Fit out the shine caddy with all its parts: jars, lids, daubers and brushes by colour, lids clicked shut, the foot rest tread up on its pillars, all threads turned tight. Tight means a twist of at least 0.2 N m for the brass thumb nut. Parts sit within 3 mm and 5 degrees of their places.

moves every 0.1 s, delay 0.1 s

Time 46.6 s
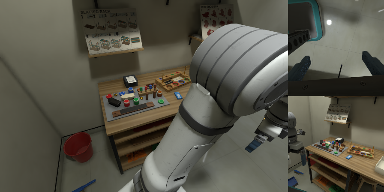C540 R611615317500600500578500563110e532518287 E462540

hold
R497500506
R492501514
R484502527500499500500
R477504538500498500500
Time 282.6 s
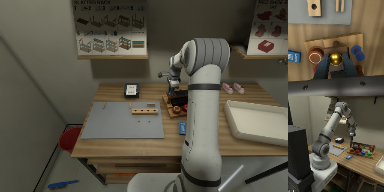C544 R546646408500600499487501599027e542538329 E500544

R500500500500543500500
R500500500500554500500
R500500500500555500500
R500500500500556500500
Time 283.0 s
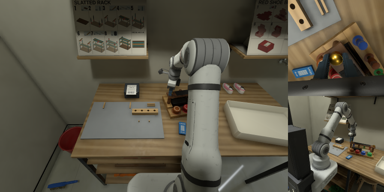C544 R546646408500600499542501591027e542539329 E500544

R500500500500556500500
R500500500500555500500
R500500500500555499500
R499500499500556499500
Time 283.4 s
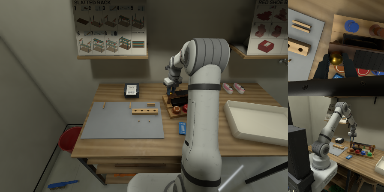C544 R546646408500600499593500536027e542539329 E500544

R499500499500553500500
R499500499500541500500
R499500499500528500500
R499500499500521500500
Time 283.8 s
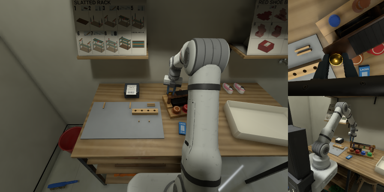C544 R546646408501600499596499472027e542539329 E500544

R499500499500519500500
R499500499500518500500
R499500499500520500500
R499500500500532500500
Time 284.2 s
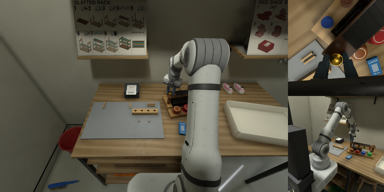C544 R546646408501600499585499447027e542539329 E500544

R499500500500546500500
R499500500500554500500
R499500500500555500500
R499500500501555500500
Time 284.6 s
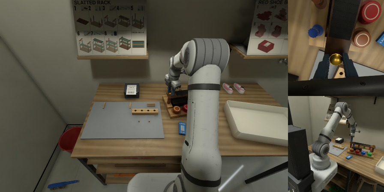C544 R546646408500600499538499407027e542539329 E500544

R499500500501556500500
R499500500500556500500
R499500500500556500500
R499500500500555500500
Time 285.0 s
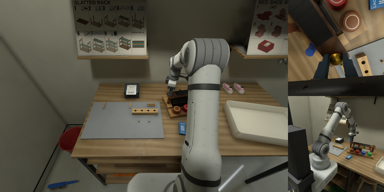C544 R546646408500600499462499407027e542539329 E500544

R499500500501555500500
R499500500501556500500
R499500500500553500510
R499500500500534500509
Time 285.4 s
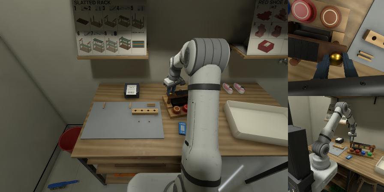C544 R546646408500600500408500460027e542538329 E500544

R499500500500514500500
hold
hold
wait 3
R500500500500477500500
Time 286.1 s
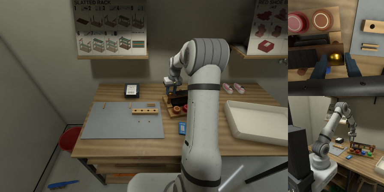C544 R546646408500600499402500480036e542539329 E500544

R500500500500454500500
R500499500500442500500
R500499500500441500500
R500499500500440500500
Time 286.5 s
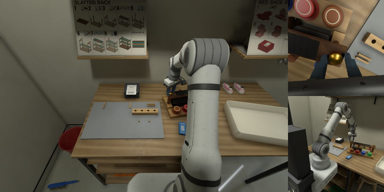C544 R546646408500600499424500435036e542539329 E500544

R500500500500440500500
R500500500500441500500
R500500499500441500500
R500500499500441500500
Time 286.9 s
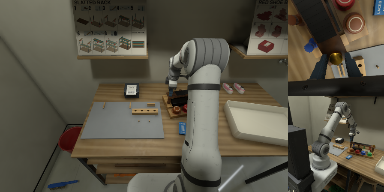C544 R546646408501600500496500400036e542538329 E500544

R500500500499440500500
R501500500499440500500
R500500500500440500500
R500499500500441500500
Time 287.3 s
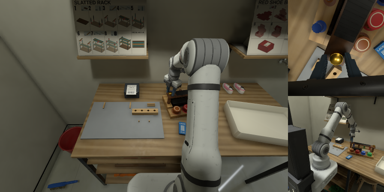C544 R546646408501600499571499430036e542539329 E500544

R500499500500441500500
R500500500500441500500
R500500499500441500500
R500499499500440500500
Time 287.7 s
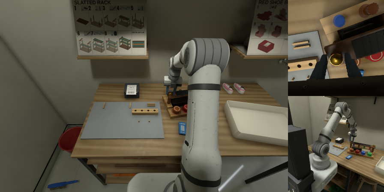C544 R546646408500600500600500504036e542538329 E500544

R500500500499440500500
R500500500499441500500
R500500500500441500500
R500499500500440500500
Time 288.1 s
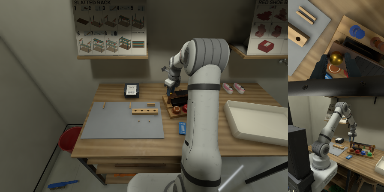C544 R546646408500600499564501576036e542539329 E500544

R500500500500440500500
R500500500500441500500
R500500500500441500500
R500499500500441500500
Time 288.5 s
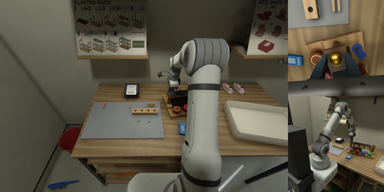C544 R546646408500600499487501599036e542539329 E500544

R500500500500440500500
R500500500500440500500
R500500499500444500500
R500499500500464500500
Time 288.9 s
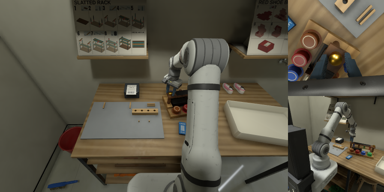C544 R546646408501600499418501557036e542539329 E500544

R500500500500485500500
hold
R500500500500500500486
hold
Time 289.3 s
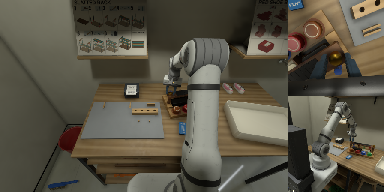C544 R546646408501600500404501528036e542539329 E500544

hold
hold
hold
R499500500500500500495
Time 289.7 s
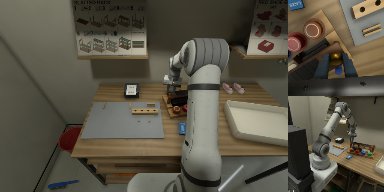C544 R546646408501600499404501528026e542539329 E500544

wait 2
R499500500500523500500
R499500500500546500500
R499500500501559500500
R499500500501558500500
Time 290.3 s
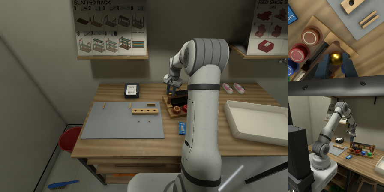C544 R546646408501600499422501563026e542539329 E500544

R499500500500545500500
R499500500500531501500
R499500500500522501500
R499500500500520500500
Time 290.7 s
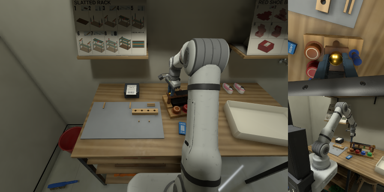C544 R546646408501600499468501595026e542539329 E500544

R499500500500520500500
R499500500500523500500
R499500500500536500500
R499500500501549500500
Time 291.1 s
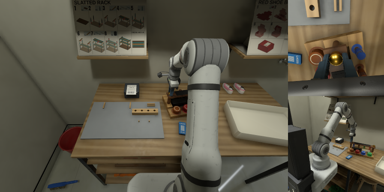C544 R546646408501600499498501600026e542539329 E500544

R499500500501558500500
R499500500500560500500
R499500500500560500500
R499500500501560500500
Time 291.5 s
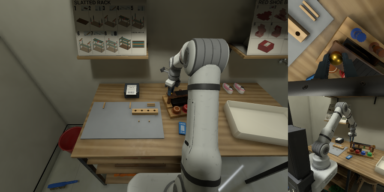C544 R546646408501600499569500572026e542539329 E500544

R499500500501560500500
R499500500500560500500
R499500500500560500500
R499500500500560500500
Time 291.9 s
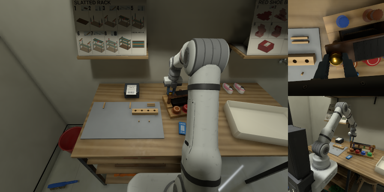C544 R546646408501600499600499498026e542539329 E500544

R499500500501560500500
R499500500501560500500
R499500500500560500500
R499500500500560500500
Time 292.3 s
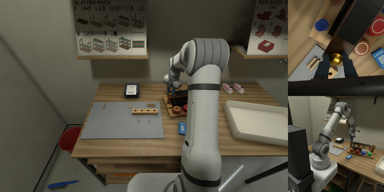C544 R546646408501600500566499425026e542539329 E500544

R499500500501560500500
R499500500501560500500
R499500500501560500500
R499500500501560500500
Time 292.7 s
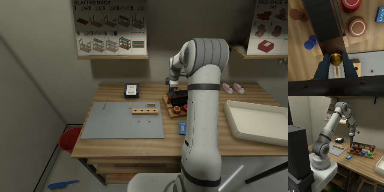C544 R546646408501600499489499401026e542539329 E500544

R499500500501560500500
R499500500501560500500
R499500500501560500500
R499500500501556500510
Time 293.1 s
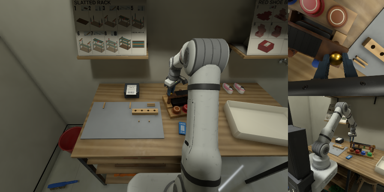C544 R546646408501600499420500441026e542539329 E500544

R499500500500537500500
hold
R500500500500503500500
hold
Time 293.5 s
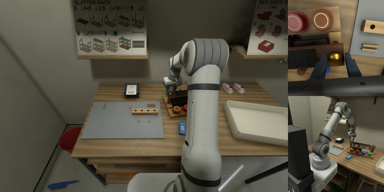C544 R546646408501600499402500479036e542539329 E500544

hold
R500500500500477500500
R500500500500454500500
R500500500500441500500
R500499500500441500500
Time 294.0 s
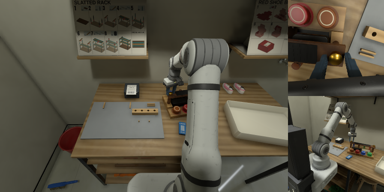C544 R546647408501600499412500452036e542539329 E500544

R500499500500441500500
R500500499500441500500
R500500499500440500500
R500500500499440500500
